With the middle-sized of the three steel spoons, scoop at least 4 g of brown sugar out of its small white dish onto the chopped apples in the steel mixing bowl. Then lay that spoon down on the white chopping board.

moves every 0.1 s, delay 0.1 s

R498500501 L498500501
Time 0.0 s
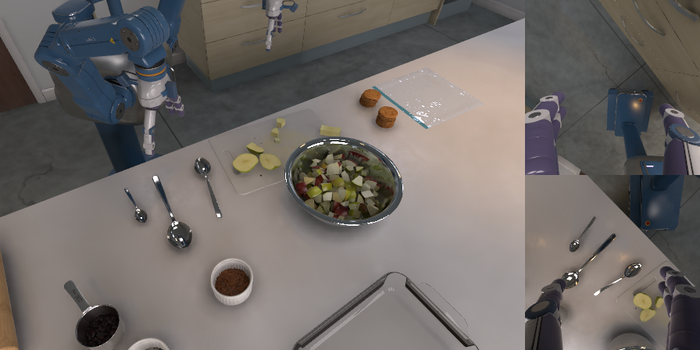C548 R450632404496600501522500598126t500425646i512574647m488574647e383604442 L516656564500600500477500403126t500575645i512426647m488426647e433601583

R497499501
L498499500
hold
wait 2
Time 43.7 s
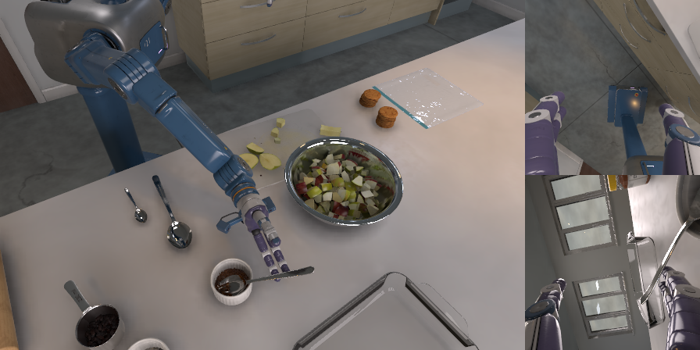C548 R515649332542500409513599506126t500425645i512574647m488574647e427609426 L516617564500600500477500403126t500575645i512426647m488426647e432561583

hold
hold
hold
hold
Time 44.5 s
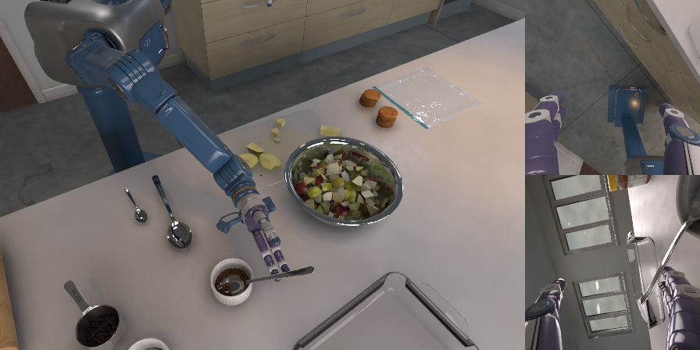C548 R515649332542500409513599506126t500425645i512574647m488574647e427609426 L516617564500600500477500403126t500575645i512426647m488426647e432561583

hold
hold
R494499500499501500500
R494499501498502500500
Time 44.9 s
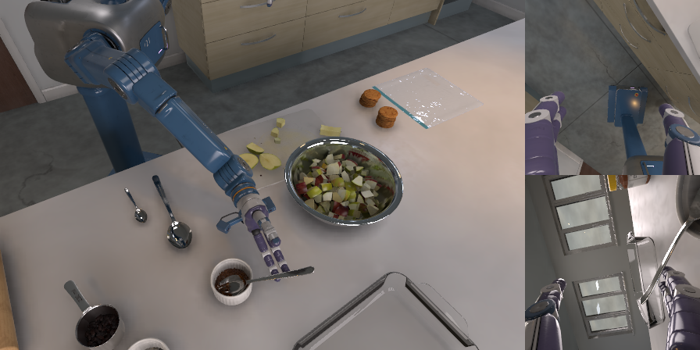C548 R515649332542500409513599506126t500425645i512574647m488574647e427609426 L516616564500600500477500403126t500575645i512426647m488426647e432561583

R494499502497503499500
R493499505494506498500
R493499507491508497500
R494499508489510496500
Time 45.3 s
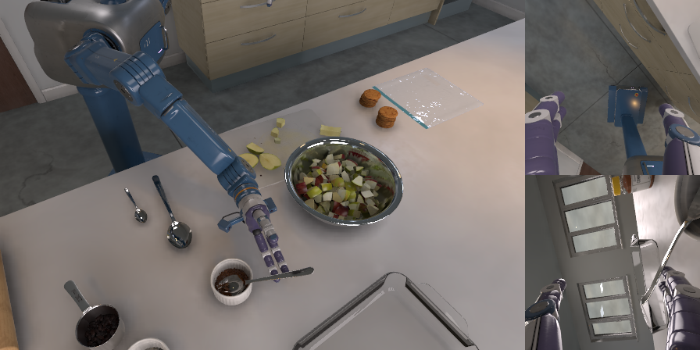C548 R515649334537493407515599498126t500425645i512575647m488574647e429611427 L516616564500600500477500403126t500575645i512426647m488426647e432561583

R494500508489510496500
R493501509490509497500
R492499508492507497500
R492498505495505498500
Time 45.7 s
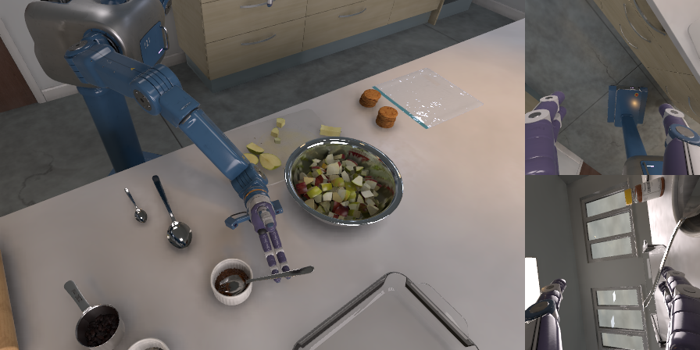C548 R515650336524477406519596482126t500425645i512575647m488574647e437621431 L516617564500600500477500403126t500575645i512426647m488426647e432561583

R492498504
hold
hold
hold
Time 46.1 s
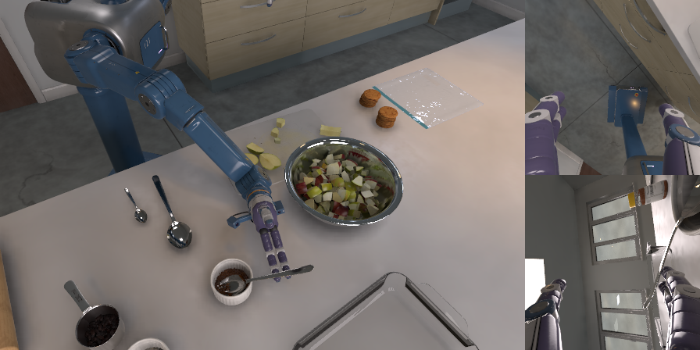C548 R514650337521474406520595478126t500425645i512575647m488574647e439625433 L516616564500600500477500403126t500575645i512426647m488426647e432561583

hold
hold
hold
hold
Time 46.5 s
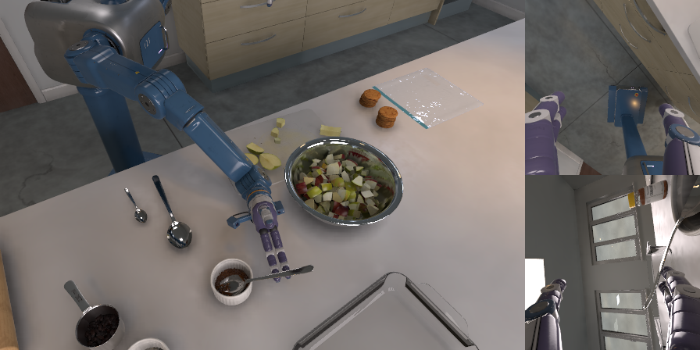C548 R514650337521474406520596478126t500425645i512575647m488574647e438625433 L516617564500600500477500403126t500575645i512426647m488426647e432561583

hold
hold
hold
hold
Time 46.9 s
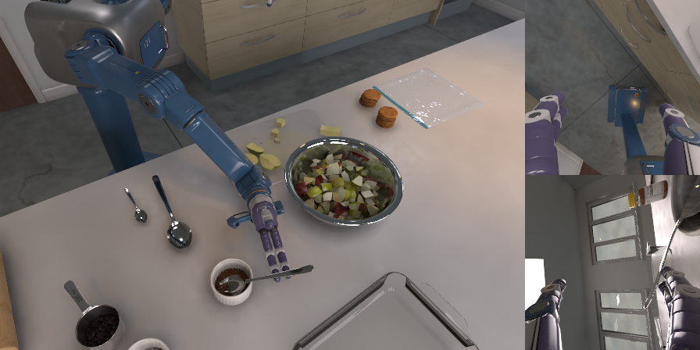C548 R514650337521474406520596478126t500425645i512575647m488574647e438625433 L516617564500600500477500403126t500575645i512426647m488426647e432561583

hold
hold
hold
hold
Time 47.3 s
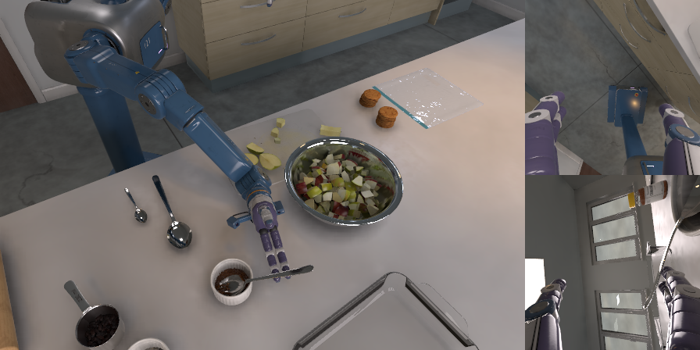C548 R514650337521474406520596478126t500425645i512575647m488574647e438625433 L516617564500600500477500403126t500575645i512426647m488426647e432561583

hold
hold
hold
hold
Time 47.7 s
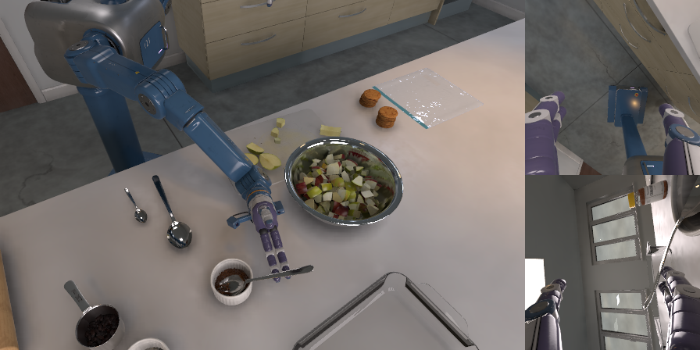C548 R514650337521474406520596478126t500425645i512575647m488574647e438625433 L516617564500600500477500403126t500575645i512426647m488426647e432561583

hold
hold
hold
hold
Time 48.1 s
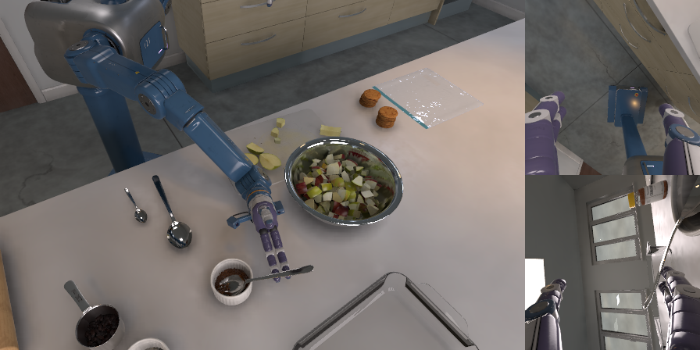C548 R514650337521474406520596478126t500425645i512575647m488574647e438625433 L516617564500600500477500403126t500575645i512426647m488426647e432561583

hold
hold
hold
hold
